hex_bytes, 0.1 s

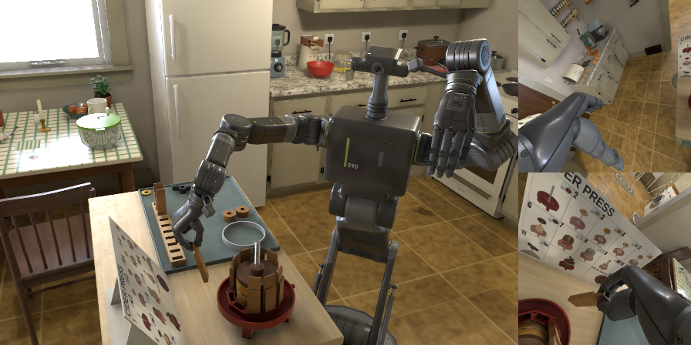R -161 766 1032, 24 96 16, -96 27 -12, 3, tips 15 38 124, 23 56 125, 6 55 125, -10 43 56, -22 42 51. L 388 409 870, 0 100 0, 40 0 92, 96, tips 15 12 123, 21 -106 124, 4 -106 125, -13 -107 122, -28 -104 102. Base. Camera 999, 1 46 89, 100 -3 0

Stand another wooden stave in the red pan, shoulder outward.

8B074885C7FF7EA7A1FFF8008008008008008008008008008008008008008008007FB800801800800800000800800800800800800800800800800800800800800800800800800
